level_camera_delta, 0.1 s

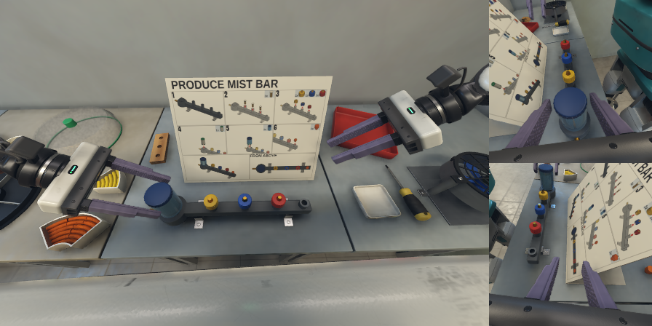R 237 323 276, -69 72 6, 8 0 100, 45. L -199 353 162, 78 63 2, 2 0 -100, 76. Base. Head -3 54. Camera 484, 0 81 59, 100 0 0

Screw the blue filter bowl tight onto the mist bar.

R500500500 L500500501498497502500 B500500500 E501499
